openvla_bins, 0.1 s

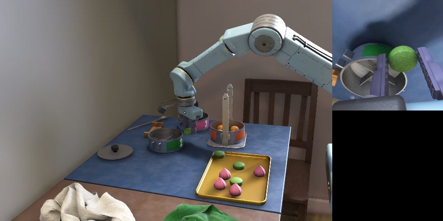R 78 61 1343, 8 94 33, 46 26 -85, 37. Camera 566, -4 -95 -32

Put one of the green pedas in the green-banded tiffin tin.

117 125 136 128 140 132 131
